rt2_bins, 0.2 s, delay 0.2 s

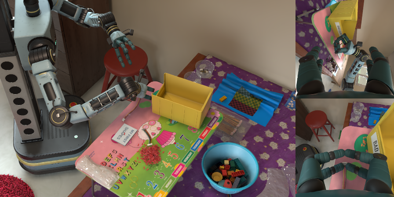R 499 -320 771, 37 54 -76, 82 -57 0, 0, tips 19 -6 109, 19 7 109, -19 9 110, -19 -9 110. L 451 -188 878, 32 -89 -31, 11 -29 95, 112, tips 19 66 131, 19 -66 131, -19 -66 131, -19 66 131. Camera 275 -1676 2259, 12 66 -75, 98 -18 0

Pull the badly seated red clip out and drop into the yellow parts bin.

0 128 128 127 128 128 128 254 128 128 128 128 128 128 128 128 128 128 128 128 128 128 128 128 128 128 0 128 128 128 128 128 128 128 128 128 128 128 128
